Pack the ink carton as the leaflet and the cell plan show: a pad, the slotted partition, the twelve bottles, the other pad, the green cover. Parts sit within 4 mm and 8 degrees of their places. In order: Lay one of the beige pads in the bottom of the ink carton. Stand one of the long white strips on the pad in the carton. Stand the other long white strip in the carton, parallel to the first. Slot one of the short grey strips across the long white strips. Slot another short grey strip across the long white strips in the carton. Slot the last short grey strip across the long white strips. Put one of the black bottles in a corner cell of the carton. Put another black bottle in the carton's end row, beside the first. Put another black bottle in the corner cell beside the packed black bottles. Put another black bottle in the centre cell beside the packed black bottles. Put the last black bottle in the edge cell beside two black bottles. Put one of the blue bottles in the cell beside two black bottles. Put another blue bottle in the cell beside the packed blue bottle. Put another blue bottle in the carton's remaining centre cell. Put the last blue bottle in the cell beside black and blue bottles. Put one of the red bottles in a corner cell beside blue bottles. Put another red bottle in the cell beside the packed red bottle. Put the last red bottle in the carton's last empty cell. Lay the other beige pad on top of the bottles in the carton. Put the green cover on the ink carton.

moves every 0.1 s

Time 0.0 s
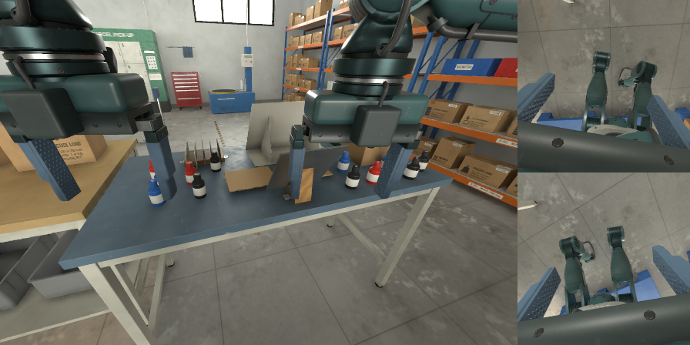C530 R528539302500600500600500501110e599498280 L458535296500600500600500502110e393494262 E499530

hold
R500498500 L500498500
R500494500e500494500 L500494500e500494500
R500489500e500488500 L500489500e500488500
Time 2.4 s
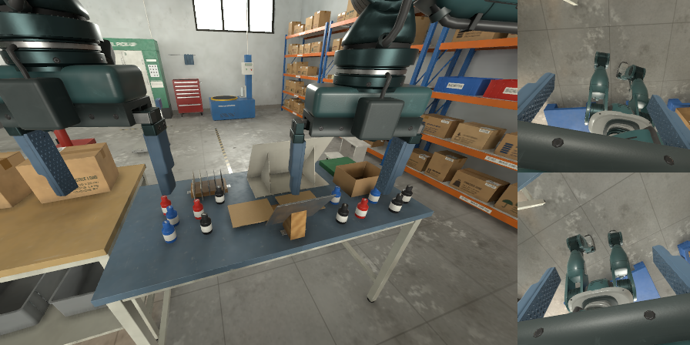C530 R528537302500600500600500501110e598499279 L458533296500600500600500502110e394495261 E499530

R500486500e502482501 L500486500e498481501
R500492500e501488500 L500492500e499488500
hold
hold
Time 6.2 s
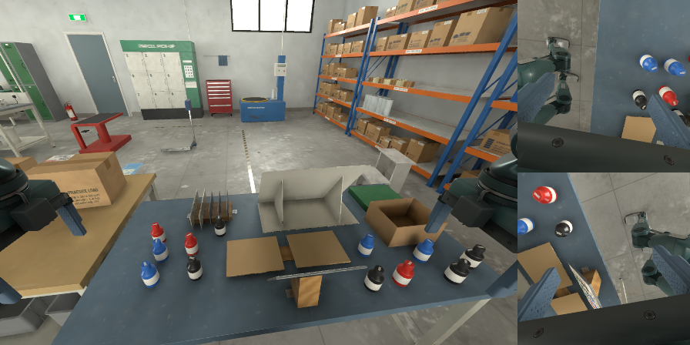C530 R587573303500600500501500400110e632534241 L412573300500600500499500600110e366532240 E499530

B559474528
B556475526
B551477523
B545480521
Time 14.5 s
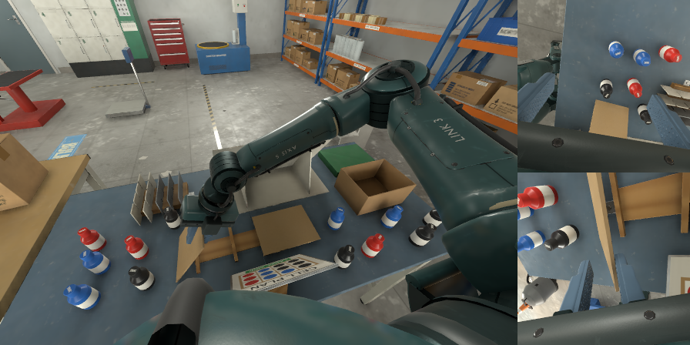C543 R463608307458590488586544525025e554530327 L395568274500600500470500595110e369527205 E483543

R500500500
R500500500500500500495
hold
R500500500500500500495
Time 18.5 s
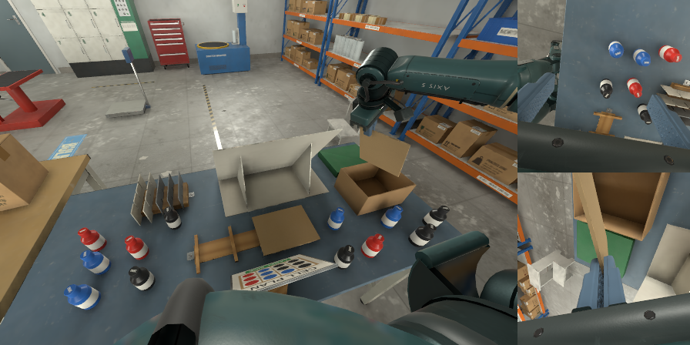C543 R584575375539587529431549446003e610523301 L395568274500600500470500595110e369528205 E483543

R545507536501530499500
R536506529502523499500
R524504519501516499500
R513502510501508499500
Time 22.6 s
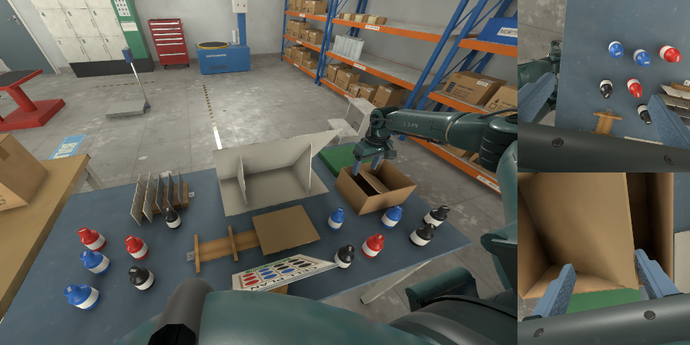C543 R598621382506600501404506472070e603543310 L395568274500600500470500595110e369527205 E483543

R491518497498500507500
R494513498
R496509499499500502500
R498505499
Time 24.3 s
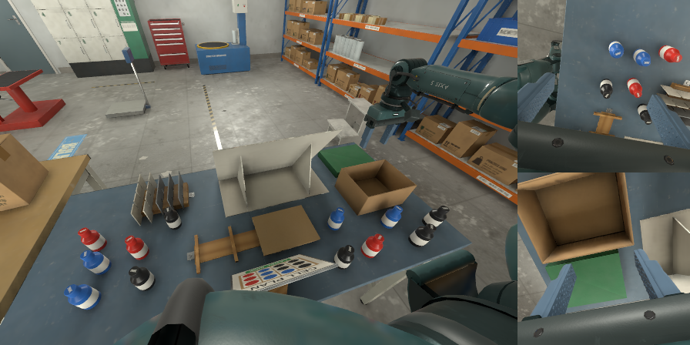C543 R595590381499600499404498472070e606532307 L395568274500600500470500595110e369528205 E483543

R500441501
R500454500
R500468500500500500500
R500484500
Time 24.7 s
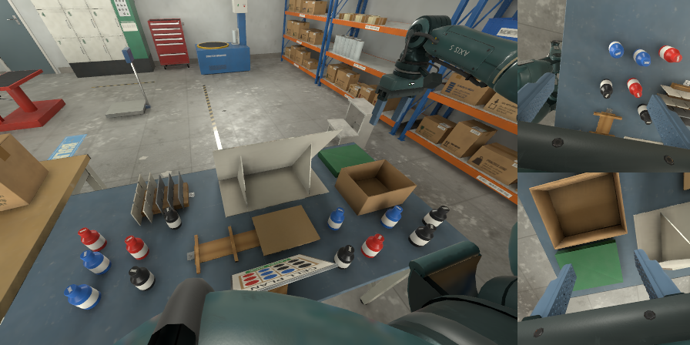C543 R595568381498600500404498472070e604526308 L395568274500600500470500595110e369528205 E483543

hold
hold
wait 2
B499501501
B498503509
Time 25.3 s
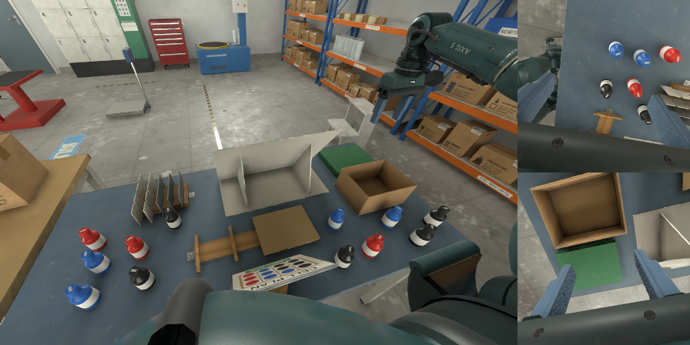C543 R595568381498600499404498472070e604525308 L395568274500600500470500595110e369528205 E483543

B496509523
B493515540
R497498500 B490520554
B488523564
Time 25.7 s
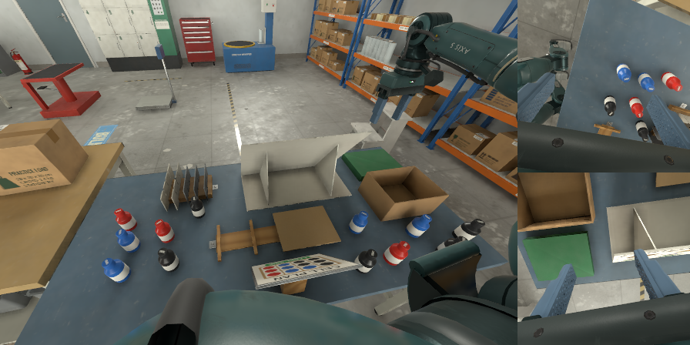C543 R595568381498600499404498472070e607525306 L395568274500600500470500595110e369528209 E483543

B487525568
B488524568
B489523563
B490519553
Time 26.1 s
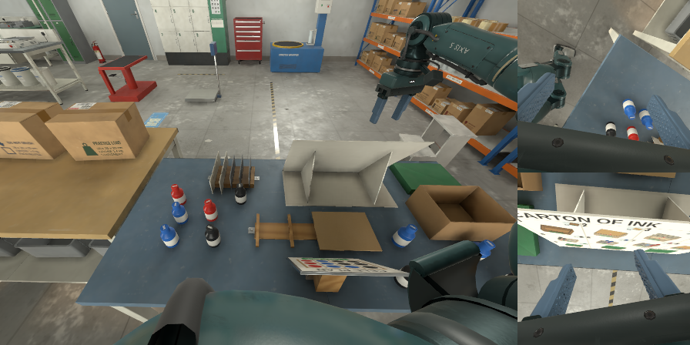C543 R595568381498600499404498472070e604525308 L395568274500600501470500595110e369528205 E483543

B492514539
B496508524
B500503511
B503503513
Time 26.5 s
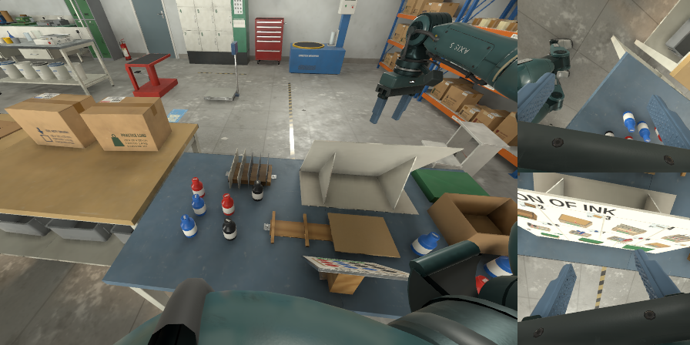C543 R595568381499600499404499472070e604525308 L395568274500600501470499595110e369528205 E483543

B506507527
B509512545
B512516558
B514518566
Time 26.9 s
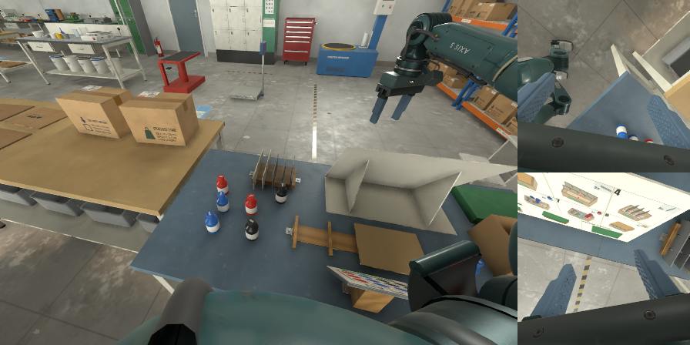C543 R594568381498600499404498472070e607525305 L395568274500600500470500595110e370528208 E483543

B514519569
B513518567
B512516561
B510513550
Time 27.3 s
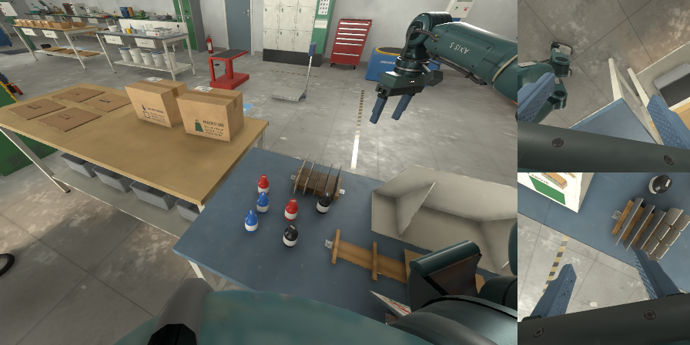C543 R595568381499600499404498472070e607525306 L395568274500600501470500595110e370528207 E483543

B507509536
B503505518
hold
hold
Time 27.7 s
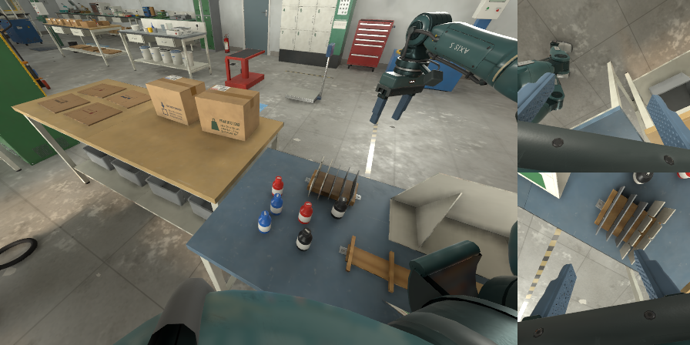C543 R595568381499600499404498472070e604525308 L395568274500600501470500595110e369528205 E483543

hold
hold
hold
hold
hold
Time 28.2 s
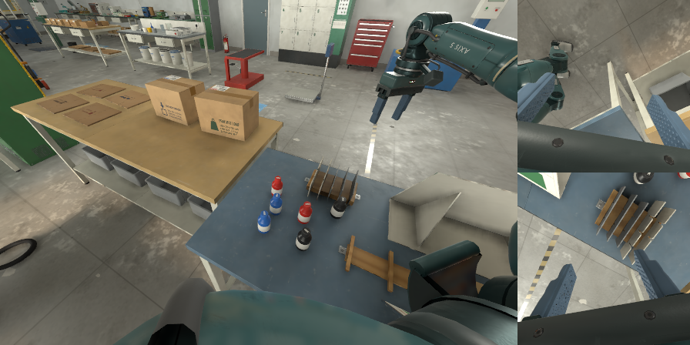C543 R595568381498600499404498472070e604525308 L395568274500600500470500595110e369528205 E483543

R492508500500489500460
R484516500500477500460
R478522500500469500460
R475525500500464500464
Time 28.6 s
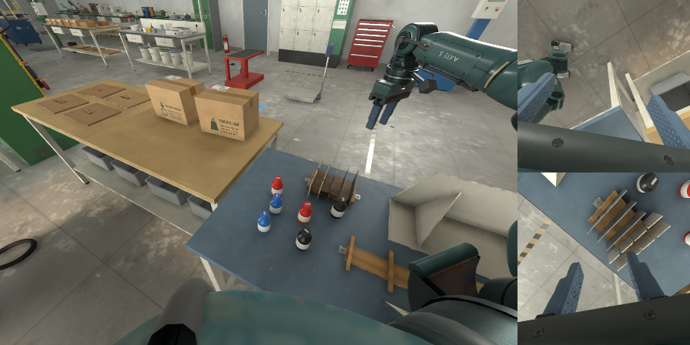C543 R589574381499600499416499446046e604527308 L395568274500600500470500595110e369528205 E483543

R474527499500462500500
R473527499500461500500
R473527500500461500500
R473527500500461500500
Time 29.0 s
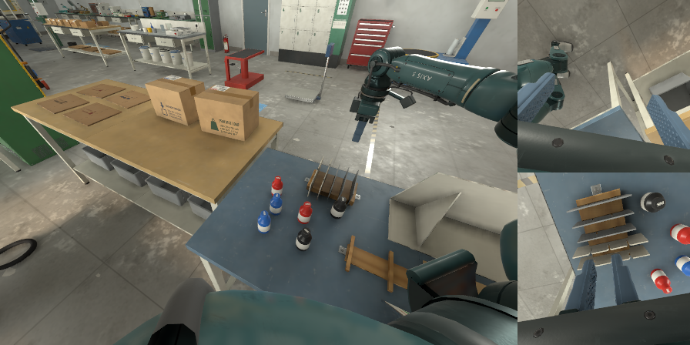C543 R577585381500600499459499409019e602531311 L395568274500600500470500595110e369528205 E483543

R474526500500462500500
R474526500500462500500e491506507
R473526500500462500500e489505508
R473527499500462500500
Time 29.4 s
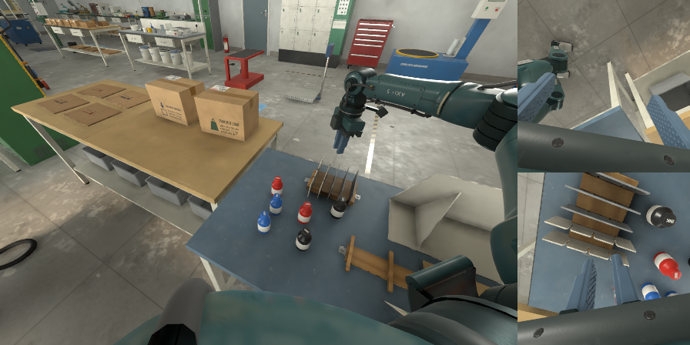C543 R566597381501600500514500401019e598534314 L395568274500600500470500595110e369528205 E483543

R473527499499461501500
R474526500499461501500
R474526500500462500500
R474526500501463500500
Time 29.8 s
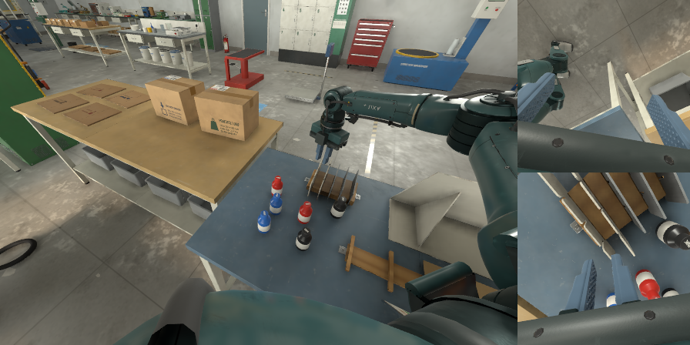C543 R555608381500600499566499425019e592539318 L395568274500600500470500595110e369527205 E483543

R478522500500468501500
R484516500500476501500
R491508500500487500500
R497503499
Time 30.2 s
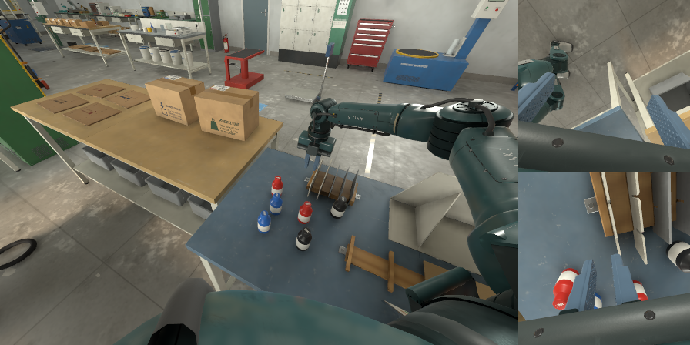C543 R547615381500600500588500453019e588542320 L395568274500600500470500595110e369527205 E483543

hold
hold
hold
hold
R509506505
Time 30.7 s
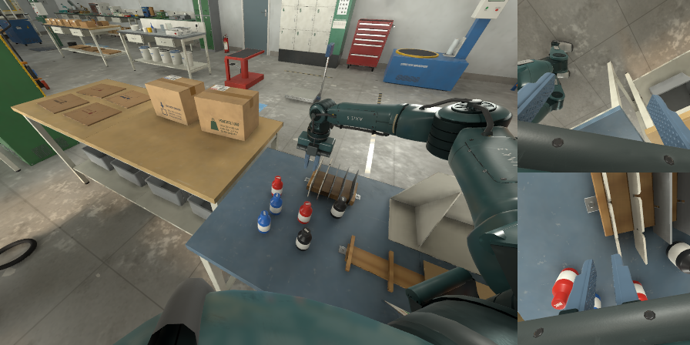C543 R547615381500600500588500453019e588542320 L395568274500600500470500595110e369527205 E483543

R518513509
R521517511500501501500
R518518510
R512517507
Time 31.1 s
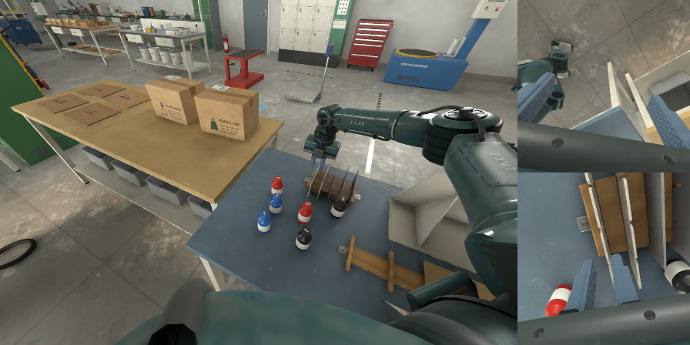C543 R555622385499600500588501452019e587546320 L395568274500600500470500595110e369527205 E483543

R505517503
R501516501
R500515500
R500509500
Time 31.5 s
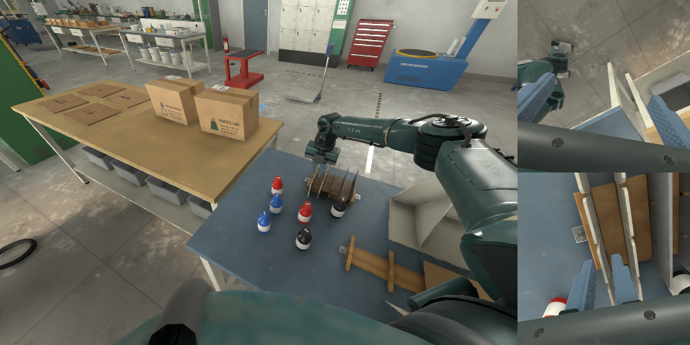C543 R556629386499600500588501453019e585550321 L395568274500600500470500595110e369528205 E483543

hold
hold
R500500500500500500496
hold
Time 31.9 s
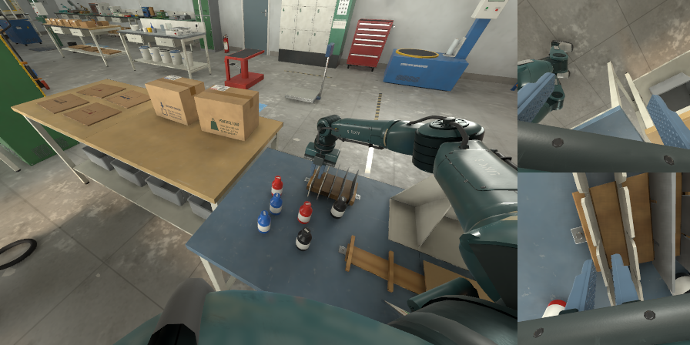C543 R556630386499600500588501452018e585550321 L395568274500600500470500595110e369528205 E483543

R500500500500500500496
R500500500500500500496
R500500500500500500496
R500500500500500500497
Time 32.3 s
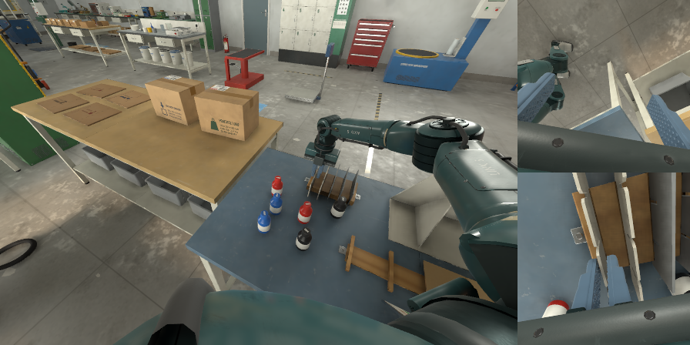C543 R556630386499600500588501453010e585550321 L395568274500600500470500595110e369528205 E483543

hold
R500500500500500500497
hold
hold
hold
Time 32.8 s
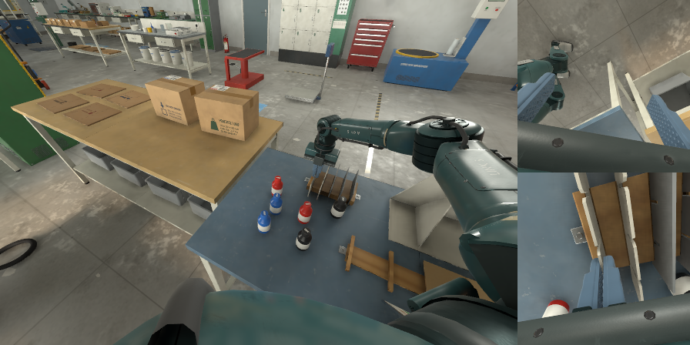C543 R556630386499600500588501453002e585550321 L395568274500600500470500595110e369528205 E483543

R500500500500500500497
hold
hold
R501491500500500500505
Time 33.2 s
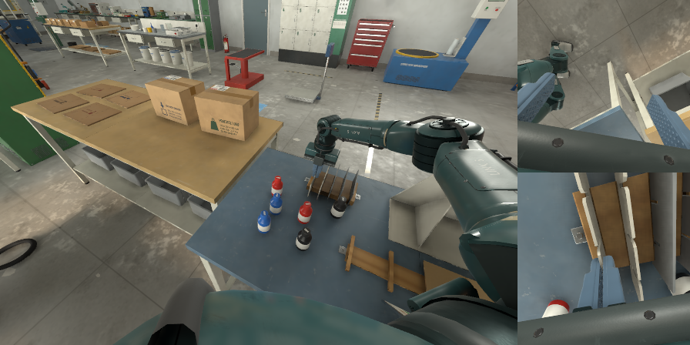C543 R556630386499600500588501453001e585550321 L395568274500600500470500595110e369528205 E483543

R501482500
R500474500
R500469500e505482500
R500459501
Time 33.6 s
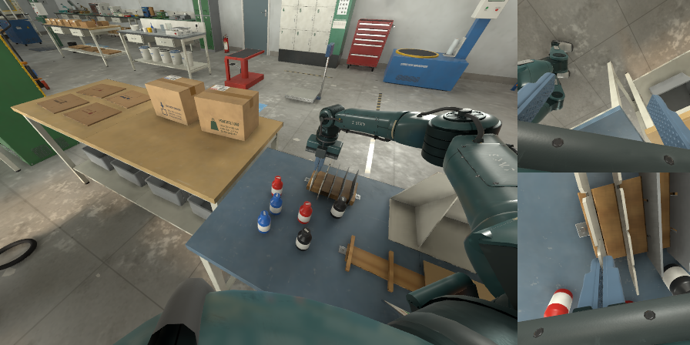C543 R556621386499600500588501453001e587545320 L395568274500600500470500595110e369527205 E483543

R500450501
R499443500
R500440500
R500440501
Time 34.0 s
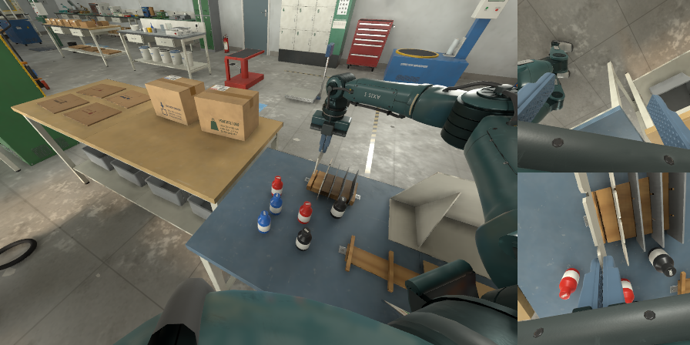C543 R557596386499600500588501453002e590535319 L395568274500600500470500595110e369528205 E483543

R500440501
R499440500
R499440500500501499500
R500442501
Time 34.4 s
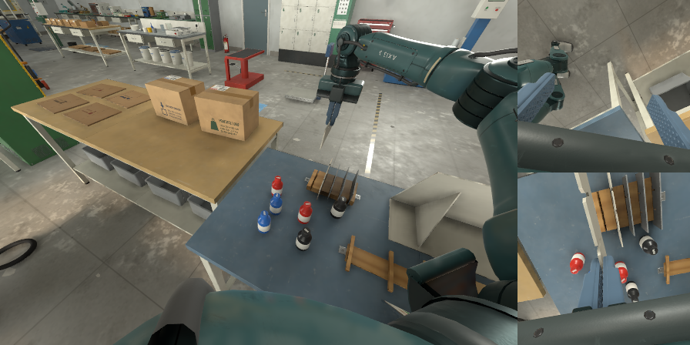C543 R556570386499600500588501453002e589525318 L395568274500600500470500595110e369528205 E483543

R500447501
R500459501500500500500e488479500
R500473500
R500487500
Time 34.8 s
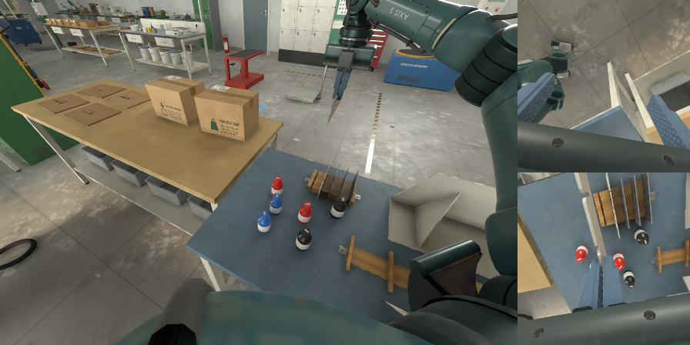C543 R557552386499600500588501452002e584517318 L395568274500600500470500595110e369528205 E483543

R500496500
hold
hold
B500500499
B498498492
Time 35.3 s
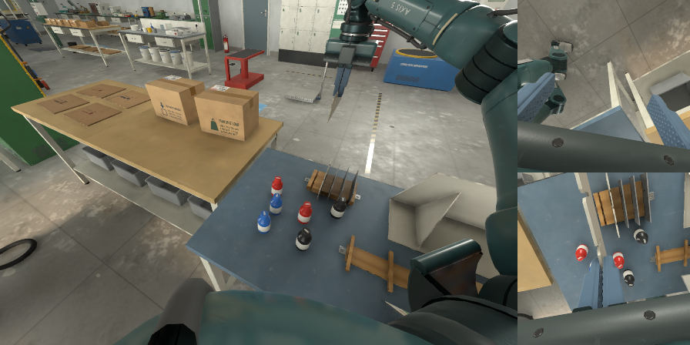C543 R556551386499600500588501452002e584517318 L395568274500600500470500595110e369528205 E483543

B496494480
B493490465
B490487451
B488484440
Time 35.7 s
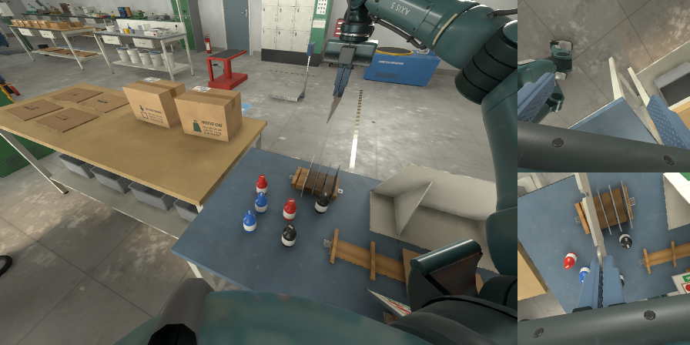C543 R557551386499600500588501452002e584517318 L395568274500600500470500595110e369528205 E483543

B486482433
B485481428
B484481426
B485482428
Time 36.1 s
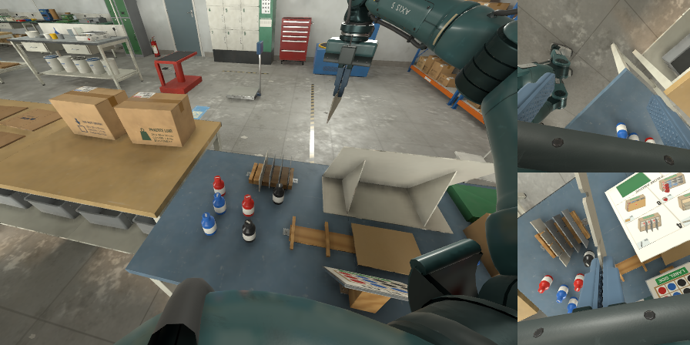C543 R557551386499600500588501452002e584517318 L395568274500600500470500595110e369527205 E483543

B486483434
B488485442
B491487452
B493491465
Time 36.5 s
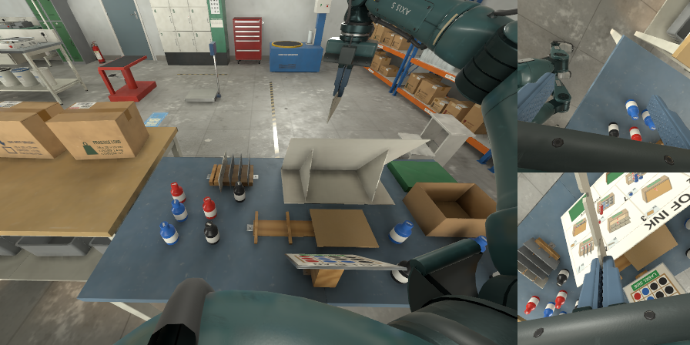C543 R556551386499600500588501452002e583517318 L395568274500600500470500595110e368527205 E483543

B496495480
B499498491
B502496489
B505492476
